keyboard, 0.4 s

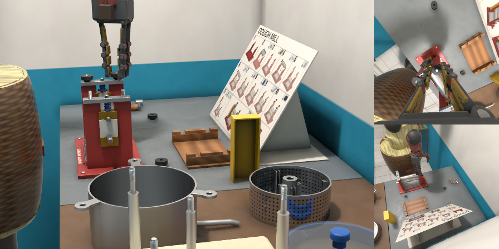R -180 323 1484, 0 100 0, 95 0 -31, 27. Camera 523, 0 30 95, 100 1 0

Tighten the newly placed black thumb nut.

> s1 e30 z15
